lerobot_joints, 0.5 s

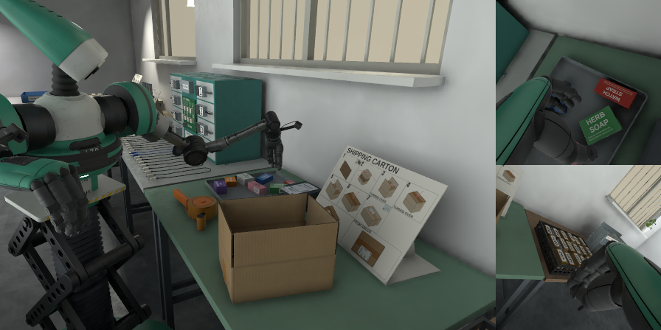R joints 41 100 -26 127 90 -31 13, 490 -271 325, 38 18 -91, 82 39 42, 0, tips 13 43 123, 22 50 125, 3 50 126, -13 51 122, -27 53 109. L joints 19 46 32 80 5 -105 77, 359 699 123, 17 -11 -98, 45 -88 18, 67, tips 15 -6 124, 21 -88 126, 4 -88 125, -13 -89 121, -27 -87 110. Torso joints 254. Base. Camera 957 -528 574, -50 81 -31, 85 53 1
{"right_j1.pos": 40.7, "right_j2.pos": 99.8, "right_j3.pos": -25.6, "right_j4.pos": 126.9, "right_j5.pos": 90.1, "right_j6.pos": -31.0, "right_j7.pos": 13.4, "right_grip.pos": 0, "right_thumb_x.pos": 12.9, "right_thumb_y.pos": 43.1, "right_thumb_z.pos": 123.2, "right_index_x.pos": 22.5, "right_index_y.pos": 49.8, "right_index_z.pos": 125.3, "right_middle_x.pos": 3.2, "right_middle_y.pos": 50.5, "right_middle_z.pos": 125.5, "right_ring_x.pos": -12.7, "right_ring_y.pos": 50.6, "right_ring_z.pos": 121.8, "right_little_x.pos": -27.5, "right_little_y.pos": 53.2, "right_little_z.pos": 109.3, "left_j1.pos": 19.3, "left_j2.pos": 46.3, "left_j3.pos": 31.9, "left_j4.pos": 79.7, "left_j5.pos": 5.3, "left_j6.pos": -105.5, "left_j7.pos": 77.0, "left_grip.pos": 70, "left_thumb_x.pos": 14.7, "left_thumb_y.pos": -5.6, "left_thumb_z.pos": 124.5, "left_index_x.pos": 21.3, "left_index_y.pos": -87.8, "left_index_z.pos": 125.5, "left_middle_x.pos": 4.2, "left_middle_y.pos": -88.2, "left_middle_z.pos": 125.4, "left_ring_x.pos": -12.8, "left_ring_y.pos": -89.1, "left_ring_z.pos": 121.4, "left_little_x.pos": -26.8, "left_little_y.pos": -87.2, "left_little_z.pos": 109.7, "t1.pos": 254.1, "forward.pos": 0.0, "left.pos": 0.0, "turn_left.pos": 0.0}

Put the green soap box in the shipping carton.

{"right_j1.pos": 40.8, "right_j2.pos": 99.9, "right_j3.pos": -25.6, "right_j4.pos": 126.9, "right_j5.pos": 90.2, "right_j6.pos": -30.9, "right_j7.pos": 13.3, "right_grip.pos": 0, "right_thumb_x.pos": 13.7, "right_thumb_y.pos": 44.1, "right_thumb_z.pos": 122.5, "right_index_x.pos": 21.9, "right_index_y.pos": 47.6, "right_index_z.pos": 124.5, "right_middle_x.pos": 3.5, "right_middle_y.pos": 48.6, "right_middle_z.pos": 124.6, "right_ring_x.pos": -12.1, "right_ring_y.pos": 50.7, "right_ring_z.pos": 121.1, "right_little_x.pos": -27.4, "right_little_y.pos": 53.2, "right_little_z.pos": 109.3, "left_j1.pos": 15.6, "left_j2.pos": 41.3, "left_j3.pos": 30.3, "left_j4.pos": 72.8, "left_j5.pos": 3.9, "left_j6.pos": -93.7, "left_j7.pos": 81.2, "left_grip.pos": 70, "left_thumb_x.pos": 14.8, "left_thumb_y.pos": -5.6, "left_thumb_z.pos": 124.5, "left_index_x.pos": 21.3, "left_index_y.pos": -87.9, "left_index_z.pos": 125.5, "left_middle_x.pos": 4.2, "left_middle_y.pos": -88.8, "left_middle_z.pos": 125.4, "left_ring_x.pos": -12.7, "left_ring_y.pos": -89.3, "left_ring_z.pos": 121.4, "left_little_x.pos": -27.8, "left_little_y.pos": -90.7, "left_little_z.pos": 108.2, "t1.pos": 254.2, "forward.pos": 0.0, "left.pos": 0.0, "turn_left.pos": 0.0}
